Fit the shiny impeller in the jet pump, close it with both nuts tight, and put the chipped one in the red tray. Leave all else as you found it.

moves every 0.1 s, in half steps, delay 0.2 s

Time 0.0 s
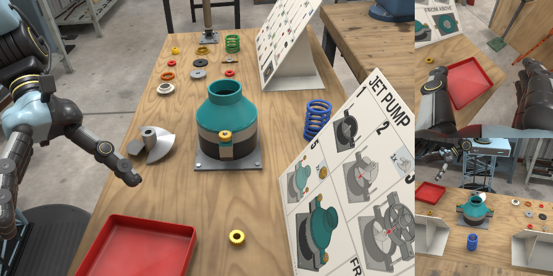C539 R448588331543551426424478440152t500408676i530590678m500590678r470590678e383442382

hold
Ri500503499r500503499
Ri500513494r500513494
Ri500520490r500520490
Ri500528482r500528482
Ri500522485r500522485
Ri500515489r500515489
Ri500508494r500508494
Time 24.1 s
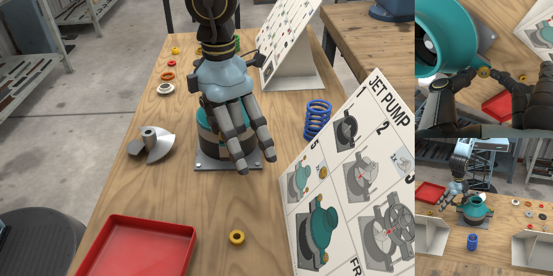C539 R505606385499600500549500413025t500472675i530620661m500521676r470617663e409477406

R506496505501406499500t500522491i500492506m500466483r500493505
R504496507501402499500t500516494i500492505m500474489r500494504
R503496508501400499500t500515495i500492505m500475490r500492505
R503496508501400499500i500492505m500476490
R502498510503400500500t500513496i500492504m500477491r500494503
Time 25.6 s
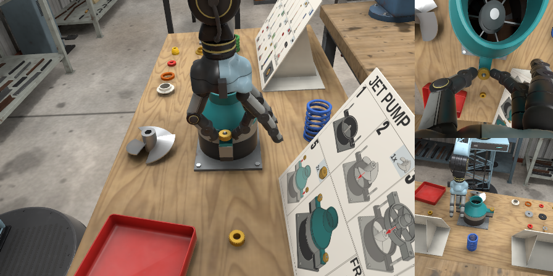C539 R506605386500600500600500493025t500474675i530605672m500523677r470604672e407476394

R500500500500596500500
R500500500500596500500m500498500
R500498500499578501500t500501501i500520485m500503501r500520485
R500498500499542501500t500502500i500519485m500496499
R500500500500496500500t500514496i500511492m500478492r500511492
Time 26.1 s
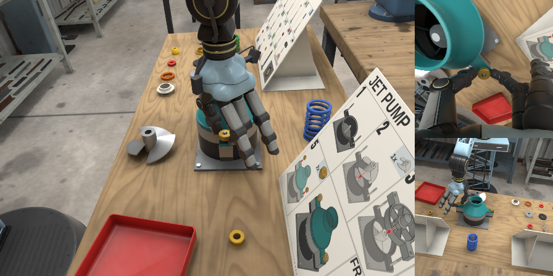C539 R506605386500600501557500418025t500474675i530605672m500523677r470605672e409477404

R499502499500446500500t500525490i500497502m500462482r500495504
R497500500500414500500t500522491i500492506m500466484r500492506e493494458
R497500500500404500500t500522491i500492506r500492506
R499500499501402499500t500518493i500492505m500473488r500492505
R500500500501402499500t500515494i500492505m500476490r500492505
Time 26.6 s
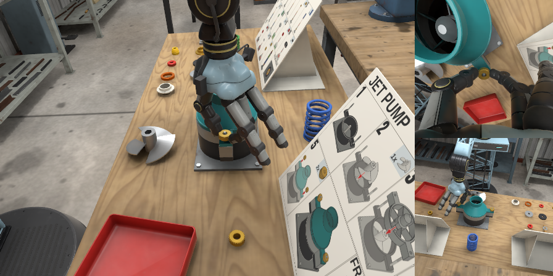C539 R506605386500600500581500441020t500477675i530615665m500521676r470615665e408476402

R500500500500402500500t500513495i500492505m500479492r500492505
R500500500500404500500i500492505m500480493r500492505
R500500500501404501500t500512496i500492504m500482494r500492504
R501500499501428501500t500506498i500499501m500491497r500498501
R501500499500466500500t500501500i500505497m500499500r500505497
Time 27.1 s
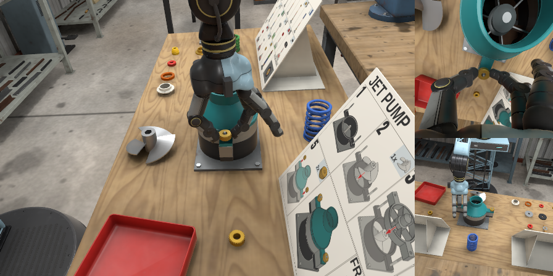C539 R505605386500600500596500527021t500477675i530604672m500521677r470603672e407476391

R500502500500516500500t500500499m500501500
R500502500500562500500t500500499
R501502499500590500500t500499500
R501500501500598500500m500500499
R500498500500596500500m500500499
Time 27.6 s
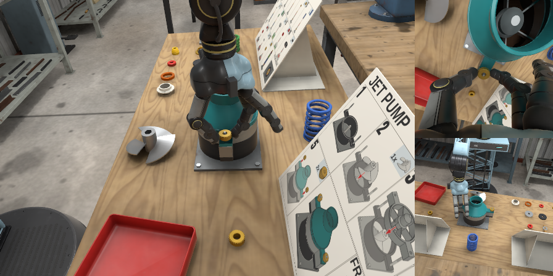C539 R506605386500600500597500523025t500475675i530607670m500523677r470607670e407476390

R500498500500596500500
R500500500499596501500t500501500
R500500500499596501500
R500500500499594499500t500500501i500517487m500503502r500518487
R499500499499566499500t500501500m500500501
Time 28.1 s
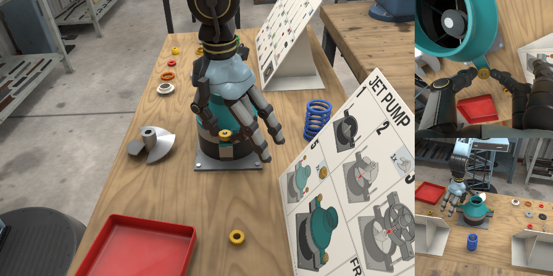C539 R506605386499600500578501437026t500474675i530607670m500523677r470607670e408476400

R500500500t500506498i500511492m500492498r500511492
R500500500500474500500t500508498i500499501m500488497r500500499
R500500500500430500500t500508498m500488497r500497503
R500500500500408500500t500508498i500494505m500488497r500495504
R500500500500402500500t500510497i500493505m500487495r500492506
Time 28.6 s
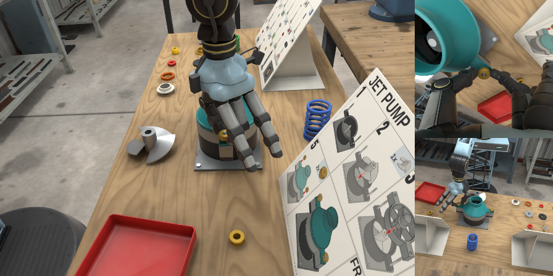C539 R506605386500600500561500421022t500476675i530620660m500522677r470620661e409476405

R500500500500402500500t500511497i500492506m500486495r500493505
R500500500500404500500i500492505m500484494r500493505
R500500500501404501500t500512496i500492505m500483494r500492505
R500500500501404501500t500511496i500492505m500485494r500492505
R501500501501410499500t500508498i500495503m500489497r500495503
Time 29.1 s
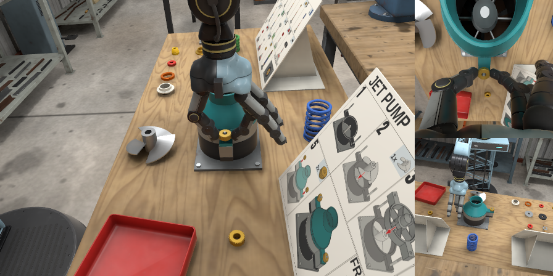C539 R506605386500600499600500499021t500477675i530610668m500521677r470612667e407476395

R501500501501442499500t500503499i500501499m500496499r500502499
R501500501500484500500t500499500i500505497m500501500r500506497
R501502501500536500500r500505497
R500500500500576500500m500501500
R500500500500594500500t500500499m500501500
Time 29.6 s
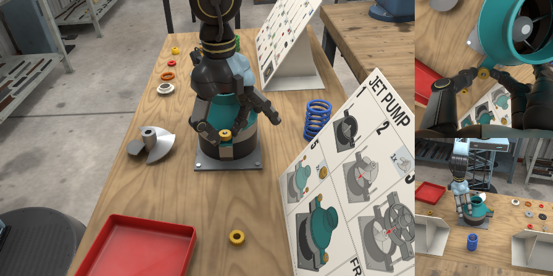C539 R506605386500600500589500546024t500475676i530608669m500522677r470611668e407476388

R500500500500598500500t500499500m500501500
R500500500500598500500
R500500500500596500500t500499500
R500500500500596500500e505502532
R500498500499596501500t500499500i500506496m500501500r500506496
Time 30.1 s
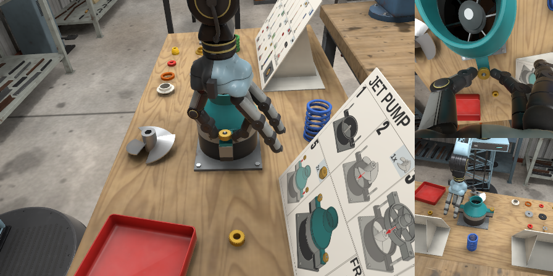C539 R506605386500600500592500462026t500474676i530610668m500524678r470611667e408476398

R500498500499584501500i500509494r500508494
R499500501500548500500i500509493r500508494
Rt500499500i500508494m500501500r500505495
hold
Ri500504497r500505496
